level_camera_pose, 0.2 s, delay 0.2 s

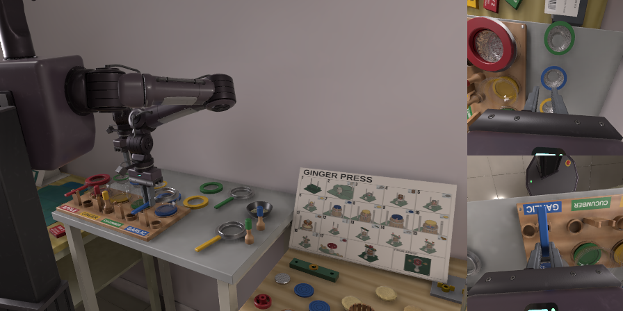R -322 547 1132, 0 100 0, -85 0 53, 15. L -461 522 1446, 0 100 0, 53 0 85, 24. Base. Camera 636, -2 33 94, 100 7 0
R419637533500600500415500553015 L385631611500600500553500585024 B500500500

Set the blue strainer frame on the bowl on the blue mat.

R419640533500600500416500554031 L385631612
